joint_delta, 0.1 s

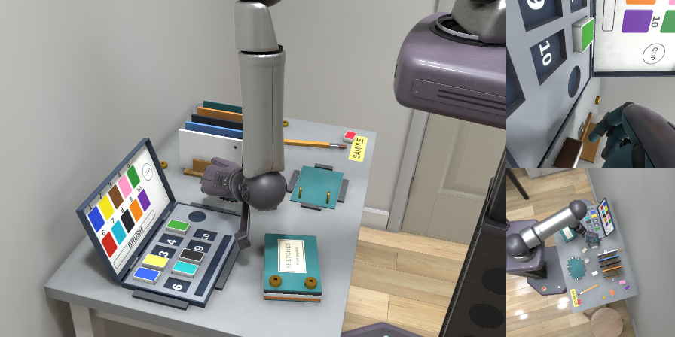R joints -28 94 12 89 66 -75 -69, 458 83 40, 14 -81 -57, 99 17 0, 34, tips 15 13 124, 15 81 126, 6 44 74, -9 40 66, -21 39 59. Torso joints 903. Base. Camera 27 931 705, 34 -77 -54, -90 -43 4

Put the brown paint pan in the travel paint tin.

R501513502481508501494501t500499500i500500500m500500500r500500500l500500500 B500500500
